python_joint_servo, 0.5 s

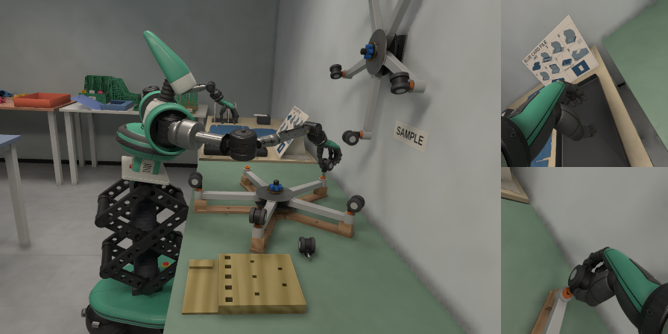R joints 98 48 -79 70 82 -48 4, 734 -271 153, 19 7 -98, 93 30 20, 42, tips 15 18 124, 21 73 125, 5 77 125, -13 69 121, -27 72 110. L joints 66 99 -39 116 91 -65 17, 479 400 206, 0 -1 -100, -100 9 0, 54, tips 15 -12 124, 21 -82 125, 4 -82 126, -12 -82 121, -27 -84 110. Torso joints 171. Base. Camera -95 -1515 590, 34 89 -31, 94 -34 6
right.servo_j([1.716, 0.838, -1.378, 1.214, 1.426, -0.838, 0.072])
right.gripper.move(0.042)
right.move_thumb(0.015, 0.018, 0.124)
right.move_index(0.021, 0.073, 0.125)
right.move_middle(0.005, 0.077, 0.125)
right.move_ring(-0.013, 0.069, 0.121)
right.move_little(-0.027, 0.072, 0.110)
left.servo_j([1.150, 1.722, -0.679, 2.024, 1.596, -1.134, 0.291])
left.gripper.move(0.054)
left.move_thumb(0.015, -0.012, 0.124)
left.move_index(0.021, -0.082, 0.125)
left.move_middle(0.004, -0.082, 0.126)
left.move_ring(-0.012, -0.082, 0.121)
left.move_little(-0.027, -0.084, 0.110)
torso.move(0.171)
base.move(0.000, 0.000, 0.000)

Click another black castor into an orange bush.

right.servo_j([1.703, 0.839, -1.380, 1.219, 1.416, -0.825, 0.081])
right.gripper.move(0.027)
right.move_thumb(0.017, 0.047, 0.116)
right.move_index(0.021, 0.060, 0.122)
right.move_middle(0.005, 0.065, 0.122)
right.move_ring(-0.012, 0.068, 0.121)
left.move_middle(0.005, -0.082, 0.125)
